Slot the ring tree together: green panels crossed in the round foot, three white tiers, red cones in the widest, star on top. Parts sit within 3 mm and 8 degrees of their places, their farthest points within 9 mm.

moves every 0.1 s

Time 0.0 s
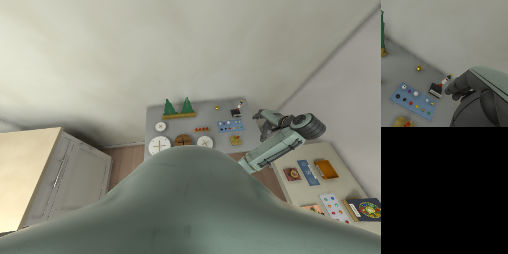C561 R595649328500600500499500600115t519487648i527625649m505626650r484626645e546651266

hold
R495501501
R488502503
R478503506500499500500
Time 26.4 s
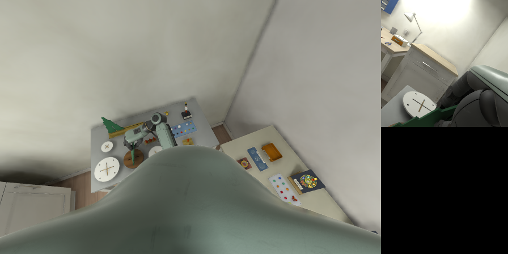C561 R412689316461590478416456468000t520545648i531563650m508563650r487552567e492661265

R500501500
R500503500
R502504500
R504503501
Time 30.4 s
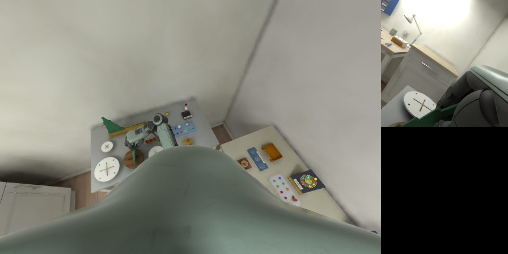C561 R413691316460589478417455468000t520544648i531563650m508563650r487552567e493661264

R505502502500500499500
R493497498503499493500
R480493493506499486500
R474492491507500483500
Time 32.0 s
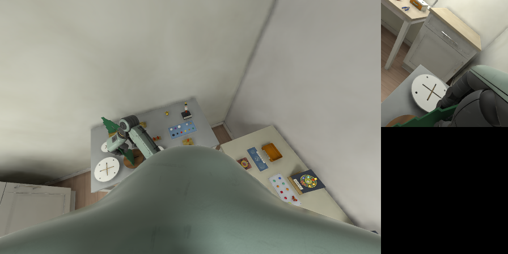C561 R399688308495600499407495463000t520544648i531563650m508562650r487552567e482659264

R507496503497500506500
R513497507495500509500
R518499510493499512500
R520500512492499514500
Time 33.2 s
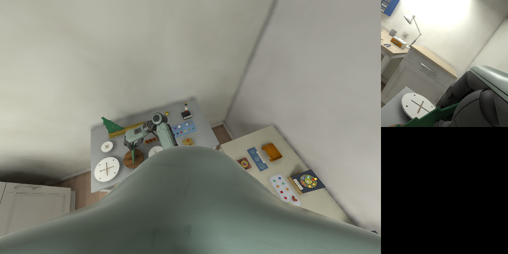C561 R412689316459589478417454467000t520544648i531563650m508562650r487552567e492661265

hold
R500500500499499501500
R500501501497498502500
R500502502
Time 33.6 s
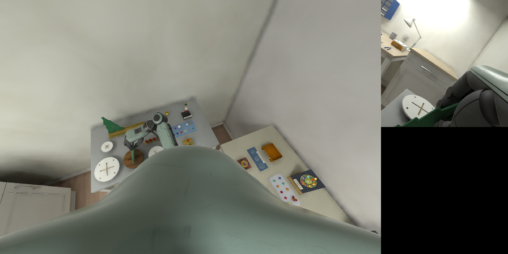C561 R412689316458587475419452467000t520544648i531563650m508562650r487552567e492660266

R500503501
R502503500
R505503501
R506502502
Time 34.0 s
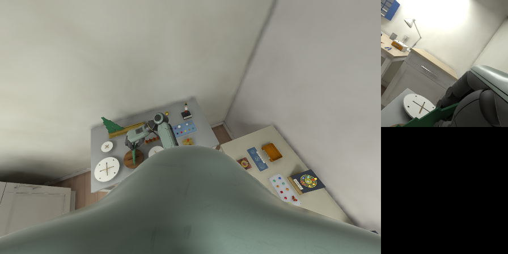C561 R413690317458587475419452467000t520544648i531563650m508562650r487552567e492660266

R503501502500500499500
R492498498503500492500
R480494493506500486500
R474492490507500483500
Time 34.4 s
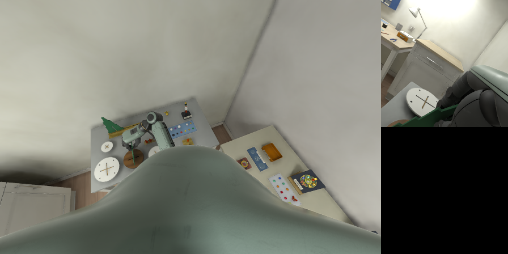C561 R410690316468592479414462465000t520544648i531563650m508562650r487552567e490660267

R473494490506500483500
R475497492506500485500
R479499493505500488500
R485501492505500492500
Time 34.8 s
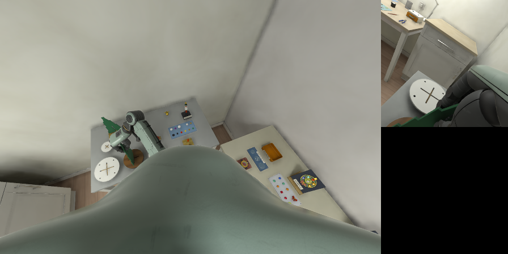C561 R400688312491599488408487463000t520544648i531563650m508562650r487552567e481658269

R492503491506500496500
R499505491505500500500t501516495i497490496m499491495
R503506492504500502500
hold
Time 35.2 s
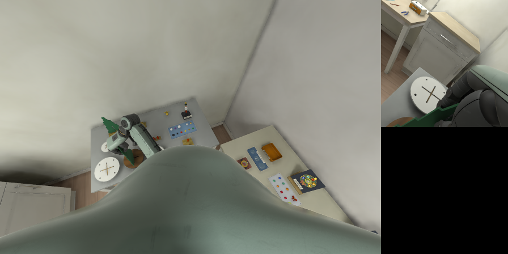C561 R398688309493600496408492462000t520544648i531562650m508562649r487552567e481659266

R501506499
hold
hold
R502501498500500501500
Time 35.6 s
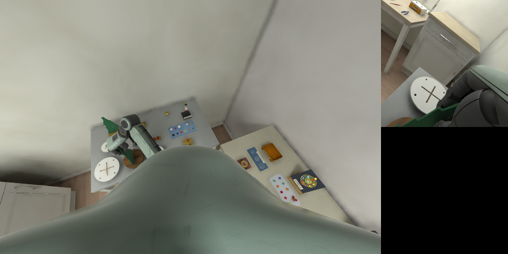C561 R398688309493600496408492462000t519544648i531562650m508562649r487552567e482659265

R504497498501501503500
R508497502498501506500
R513499507495500510500
R518502510493499513500
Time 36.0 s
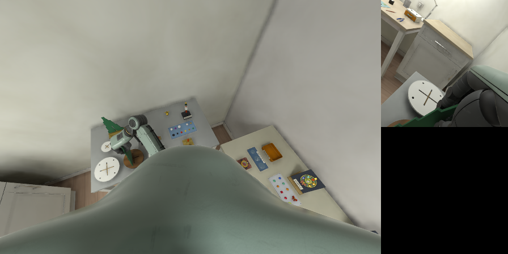C561 R402687310484599493409483463000t519544648i531562650m508562649r487552567e486660264

R520504512492499514500
R520504513491499514500
R519504512491499514500
R516503509493500511500
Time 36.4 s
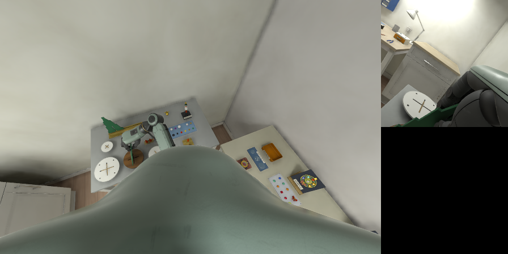C561 R410688315461590479416456467000t519544648i531562650m508562649r487552567e491661264

R511502506495500507500
R506501503498500504500
hold
hold
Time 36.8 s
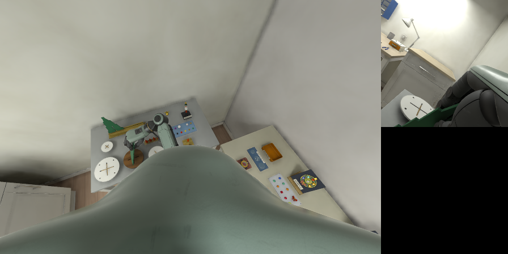C561 R412689316456587477419451468000t519544648i531562650m508562649r487552567e493661265

hold
R500500500500499498500
R500500501499499496500
R499501501
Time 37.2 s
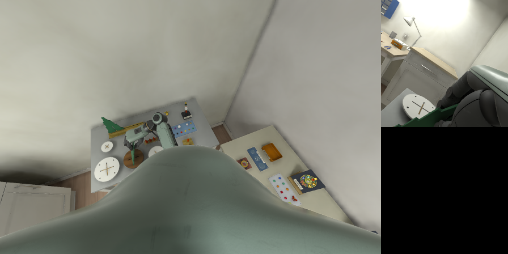C561 R412689316460588476418454468000t519544648i531562650m508562649r487552567e492660266

R499502500500500499500
R502503500
R505503501
R506503502
